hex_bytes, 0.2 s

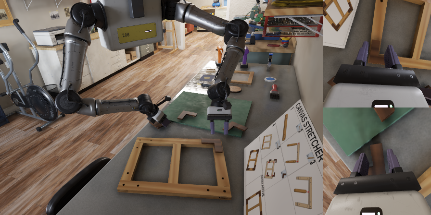R -36 583 888, 45 83 34, 60 0 -80, 48. L 203 513 673, -9 78 -62, -99 0 14, 43. Camera 615, -4 49 87, 100 8 0

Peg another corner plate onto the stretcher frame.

80680B7F8800800800E9F7FF8008008008008008BF
